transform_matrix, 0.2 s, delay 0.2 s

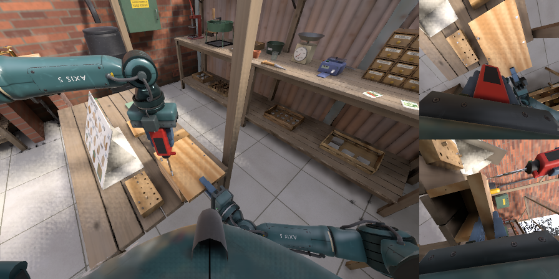R 404 24 129, 77 63 0, 0 0 100, 18. L 432 141 313, -1 -1 -100, 0 -100 1, 42. Base. Head 0 44. Camera 112 0 633, 72 0 -70, 0 -100 0
right matrix: -0.632 0.001 0.775 0.404 0.775 0.002 0.632 0.024 0.000 1.000 -0.002 0.129; gripper: 0.018
left matrix: 1.000 0.001 -0.009 0.432 0.001 -1.000 -0.008 0.141 -0.009 0.008 -1.000 0.313; gripper: 0.042
base: 0.000 0.000 0.000
head: 0.000 0.768

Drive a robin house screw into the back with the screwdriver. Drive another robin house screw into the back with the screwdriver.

right matrix: -0.631 0.007 0.775 0.404 0.775 0.007 0.631 0.024 -0.001 1.000 -0.010 0.129; gripper: 0.000
left matrix: 1.000 0.001 -0.009 0.431 0.000 -1.000 -0.008 0.140 -0.009 0.008 -1.000 0.305; gripper: 0.032
